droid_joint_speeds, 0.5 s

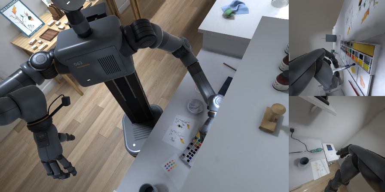R joints 76 69 -42 116 -107 94 -121, 493 -107 1258, 0 0 -100, 100 0 0, 96, tips 17 -13 122, 29 106 123, 6 107 125, -18 107 121. L joints -23 39 -3 76 -47 41 12, 435 424 800, 74 13 -66, -30 94 -15, 1, tips 18 -33 108, 25 -57 109, 6 -44 69, -13 -41 62. Torso joints 756. Base. Camera 710 230 1796, -56 -9 -82, 17 96 -22

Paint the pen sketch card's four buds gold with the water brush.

[0.00, 0.00, 0.00, 0.00, 0.00, 0.00, 0.00, 0.00, 0.000, 0.000, 0.000, 0.000, 0.000, 0.000, 0.000, 0.000, 0.000, 0.000, 0.000, 0.000, -0.01, 0.01, 0.01, 0.00, 0.01, 0.01, 0.00, 1.00, 0.000, 0.000, 0.000, 0.000, 0.000, 0.000, 0.000, 0.000, 0.000, 0.000, 0.000, 0.000, 0.000, 0.000, 0.000, 0.000]
